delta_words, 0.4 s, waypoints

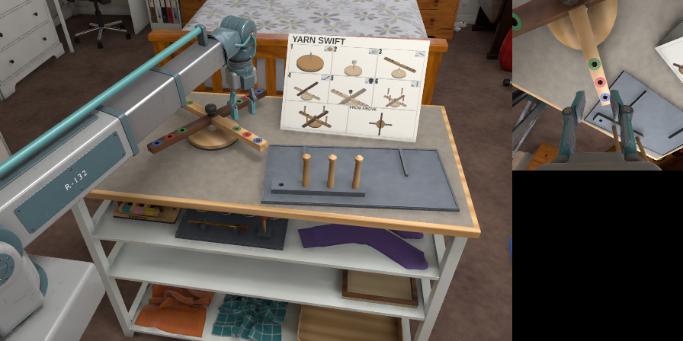R -61 623 1045, 0 100 0, 87 0 49, 42. Base. Camera 778, -2 62 78, 100 4 0

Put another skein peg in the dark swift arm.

R right 112 up 4 near 119 tipaway 0
